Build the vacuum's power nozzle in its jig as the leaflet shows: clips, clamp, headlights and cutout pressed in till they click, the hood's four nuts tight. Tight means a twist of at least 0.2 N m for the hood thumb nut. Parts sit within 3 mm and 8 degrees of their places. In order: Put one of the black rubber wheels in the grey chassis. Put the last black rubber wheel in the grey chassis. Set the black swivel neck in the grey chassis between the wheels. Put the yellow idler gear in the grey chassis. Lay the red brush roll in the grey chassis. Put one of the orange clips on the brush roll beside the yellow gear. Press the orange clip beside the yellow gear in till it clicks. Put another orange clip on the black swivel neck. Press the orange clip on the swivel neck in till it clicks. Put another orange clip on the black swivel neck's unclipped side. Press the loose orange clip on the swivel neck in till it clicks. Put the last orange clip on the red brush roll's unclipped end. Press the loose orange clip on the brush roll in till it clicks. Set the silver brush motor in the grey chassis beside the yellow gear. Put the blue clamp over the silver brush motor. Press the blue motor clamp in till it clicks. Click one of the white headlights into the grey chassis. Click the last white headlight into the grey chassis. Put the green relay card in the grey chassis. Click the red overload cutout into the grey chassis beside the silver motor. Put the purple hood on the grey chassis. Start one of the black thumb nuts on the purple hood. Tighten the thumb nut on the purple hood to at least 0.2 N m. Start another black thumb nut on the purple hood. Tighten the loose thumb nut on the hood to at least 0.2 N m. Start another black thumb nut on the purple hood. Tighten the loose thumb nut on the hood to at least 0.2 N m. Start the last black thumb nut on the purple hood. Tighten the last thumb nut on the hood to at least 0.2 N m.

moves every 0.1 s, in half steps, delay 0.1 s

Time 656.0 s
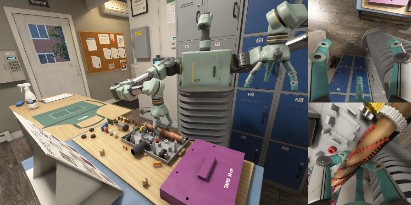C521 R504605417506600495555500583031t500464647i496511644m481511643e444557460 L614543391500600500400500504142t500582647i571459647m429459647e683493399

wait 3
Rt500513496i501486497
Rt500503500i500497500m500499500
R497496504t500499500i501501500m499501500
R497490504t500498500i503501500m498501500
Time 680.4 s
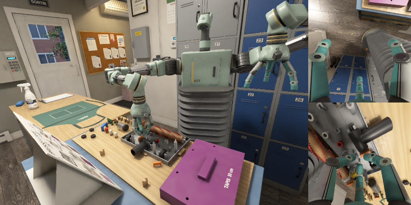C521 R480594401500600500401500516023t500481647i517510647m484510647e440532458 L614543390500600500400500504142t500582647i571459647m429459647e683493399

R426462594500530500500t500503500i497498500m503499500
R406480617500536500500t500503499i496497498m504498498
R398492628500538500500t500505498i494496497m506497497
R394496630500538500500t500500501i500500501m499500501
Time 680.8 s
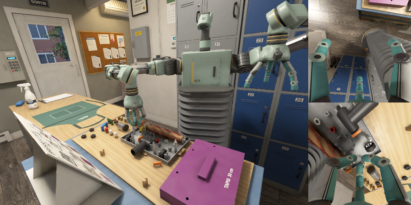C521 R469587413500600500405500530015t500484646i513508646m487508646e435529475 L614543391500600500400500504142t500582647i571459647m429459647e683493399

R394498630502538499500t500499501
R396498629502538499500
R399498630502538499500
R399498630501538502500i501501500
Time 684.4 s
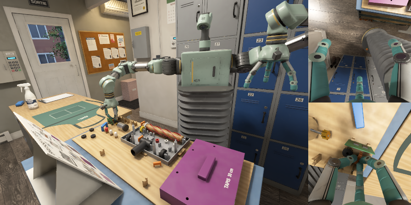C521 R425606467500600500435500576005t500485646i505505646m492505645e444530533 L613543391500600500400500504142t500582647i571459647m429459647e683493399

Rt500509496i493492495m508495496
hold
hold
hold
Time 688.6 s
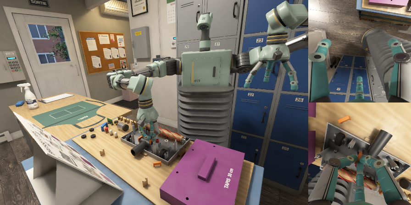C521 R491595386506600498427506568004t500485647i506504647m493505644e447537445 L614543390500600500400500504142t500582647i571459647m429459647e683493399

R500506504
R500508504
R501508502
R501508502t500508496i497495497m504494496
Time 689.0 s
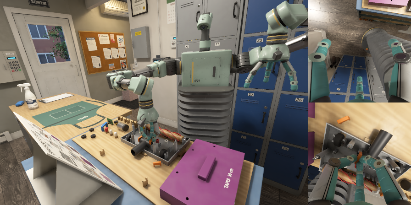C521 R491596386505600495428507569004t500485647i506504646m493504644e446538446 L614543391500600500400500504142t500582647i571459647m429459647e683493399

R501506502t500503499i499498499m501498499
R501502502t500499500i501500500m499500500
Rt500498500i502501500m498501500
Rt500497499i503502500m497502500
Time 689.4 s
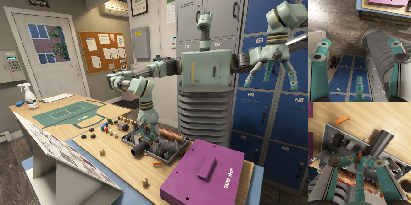C521 R491597386505600495428507569006t500484647i506504646m493505645e446538446 L614543390500600500400500504142t500582647i571459647m429459647e683493399

Rt500496499i505502500m496502500
Rt500496499i511506500m494503501
Rt500498500i511506500m494503501
R501496502t500502501i507504501m495502502
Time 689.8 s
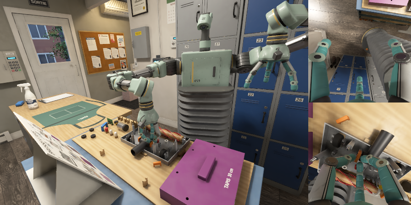C521 R491597386505600495428507569015t500479646i511506646m489507645e446539446 L614543391500600500400500504142t500582647i571459647m429459647e683493399

R501490502i502501501
R502484504500494500500t500502500m498501501
R507480505502470504500
R516484510504442507500
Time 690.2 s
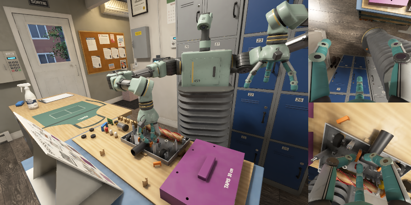C521 R491596386505600495427507568022t500481647i517510647m484509647e446538446 L614543391500600500400500504142t500582647i571459647m429459647e683493399

R523488511504420509500
R524494513504418509500
R518496509504440507500
R510498506502468504500
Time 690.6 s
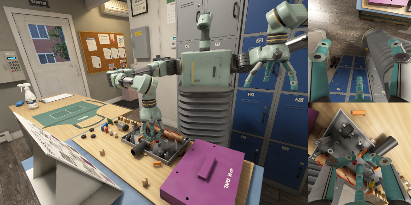C521 R494595388502600499407502537022t500481646i517510647m484509647e448534443 L614543391500600500400500504142t500582647i571459647m429459647e683493399

hold
hold
hold
hold
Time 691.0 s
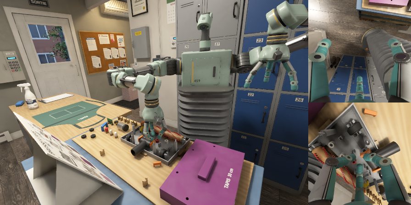C521 R495595388500600500403500523022t500481646i517510647m484509647e448533442 L614543391500600500400500504142t500582647i571459647m429459647e683493399

hold
R499498503
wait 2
R499488503494528505500
R501480502487558511500i499500500
R502476499480592519500t500503499i495497498m505497498
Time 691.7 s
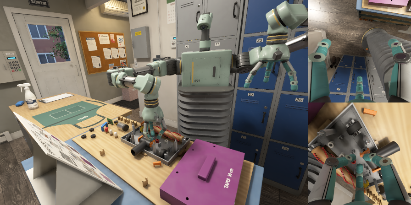C521 R495595389500600499403500526022t500481646i517510647m484509647e448533442 L614543391500600500400500504142t500582647i571459647m429459647e683493399

R503482496479608526500t500502500i498499500m501499500
R504490494480618532500t500503499i496498498m504498498
R503494492485616534500t500499501i501500501m499501501
R502496495490584525500t500499501
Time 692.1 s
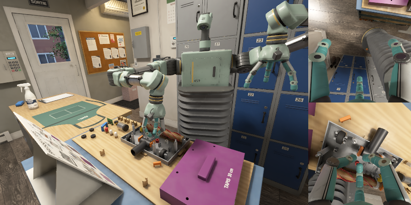C521 R494592388484598493433495574017t500483646i514508646m486508646e451532438 L614543391500600500400500504142t500582647i571459647m429459647e683493399

R501496497495546513500i502501501
hold
hold
hold
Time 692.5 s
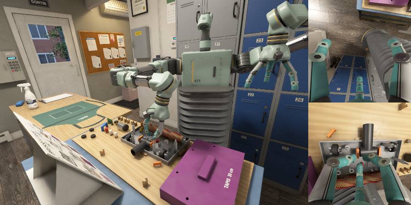C521 R494591387471596497466493594019t500482647i515508647m485509647e456531432 L614543390500600500400500504142t500582647i571459647m429459647e683493399

R500512504
R501524502
R502536504
R501534502
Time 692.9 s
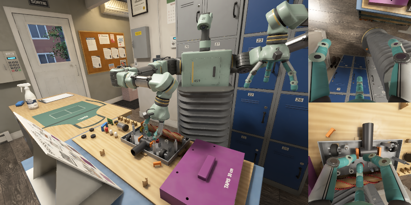C521 R494593387471596497466492594019t500482647i515509647m485509647e456532432 L614543391500600500400500504142t500582647i571459647m429459647e683493399

R499526503e502512499
R499518503
hold
hold
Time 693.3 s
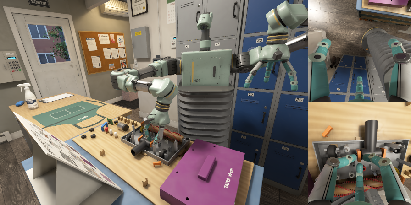C521 R494598387471596497466492594019t500482647i515509647m485509647e456534432 L614543390500600500400500504142t500582647i571459647m429459647e683492399

hold
Rt500505500i496498500m504498500
Rt500506500m504497500
Rt500506500m504497500
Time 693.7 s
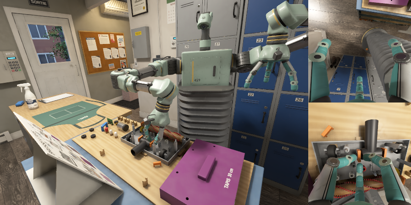C521 R494599387471596497466493594019t500483647i516509647m485509647e456535432 L614543391500600500400500504142t500582647i571459647m429459647e683492399

Rt500506500i495497500m505497500
Rt500506500i495497500m505497500
Rt500506500i495497500m505497500
Rt500501499i494497499m500500499
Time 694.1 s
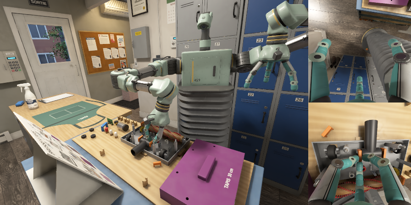C521 R494598387471596497466493594009t500490647i514508647m490506647e456534432 L614543391500600500400500504142t500582647i571459647m429459647e683492399

Rt500503498i497498498m503498498
Rt500506497i493496496m507495496
Rt500510496i489494494m512493494
Rt500511495i487492493m513492492
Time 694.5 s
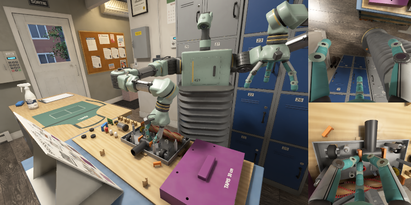C521 R494598387471596497466493594007t500491647i513507647m491506647e456534432 L614543391500600500400500504142t500582647i571459647m429459647e683492399

hold
hold
R499484503504498503500m512492493
R499468503505498506500t500506497i493495497m508494496
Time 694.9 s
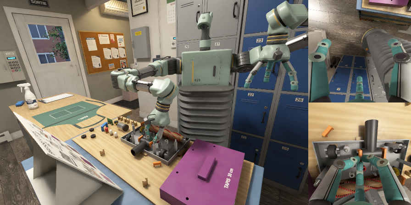C521 R494598387471596497466493594004t500493647i511507646m492505647e456534432 L614543391500600500400500504142t500582647i571459647m429459647e683492399

R501468502508498512500
R504482503509498514500t500506497
R504496503508498512500
hold
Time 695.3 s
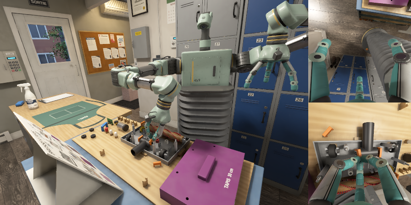C521 R494595387466594500465487593001t500493647i509506646m494505647e458530429 L614543390500600500400500504142t500582647i571459647m429459647e683492399

Rm507493495
hold
hold
R504496503503506510500
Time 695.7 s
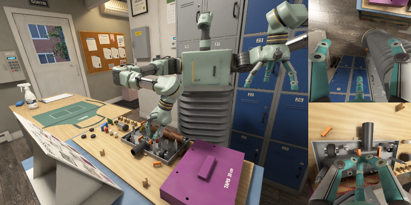C521 R494595387463593502465484592001t500493647i509506646m494505647e460529427 L614543390500600500400500504142t500582647i571459647m429459647e683492399

R507494501503510521500e542466462
R509494500506514530500
R509494500507514532500e570456443
R507498501507516532500e568468449
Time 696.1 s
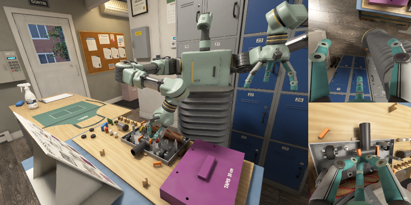C521 R495594387453588506472478594001t500493647i509506646m494505647e465525423 L614543391500600500400500504142t500582647i571459647m429459647e683493399

R507502501506514530500
R503504501504510522500
hold
R499498503t500507496i495496497m506492495
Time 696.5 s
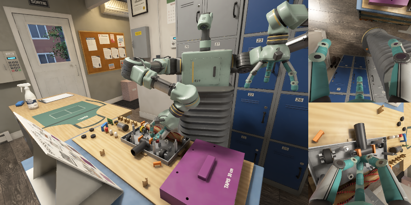C521 R496595387440579513484471594001t500493647i509506646m494505647e475521415 L614543390500600500400500504142t500582647i571459647m429459647e683493399

hold
hold
hold
hold
R499500503
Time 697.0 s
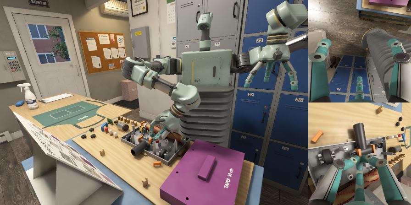C521 R496595387440579514484471594001t500493646i509505646m493504646e476521414 L614543390500600500400500504142t500582647i571459647m429459647e683493399

hold
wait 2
R499500503501498502500
R499502503504496505500
R499506503
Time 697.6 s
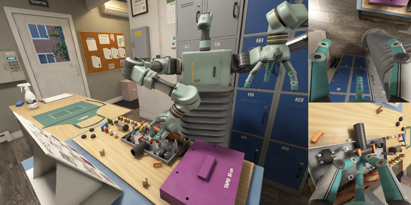C521 R495595387440579514484471594001t500493646i509505646m493504646e476521414 L614543390500600500400500504142t500582647i571459647m429459647e683493399

R499508503504496503500
R501510502
R501510502t500506497i497497498m504494497
Rt500502499i499499499m501498499
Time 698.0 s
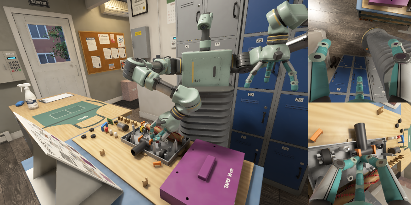C521 R495596387438577514482469593001t500493646i509505646m493504646e478522413 L614543390500600500400500504142t500582647i571459647m429459647e683493399

Rt500499500i501500500m499500500
Rt500498500i502501500m498501500
Rt500496500i503502500m497502500
Rt500492500i506504500m494503500
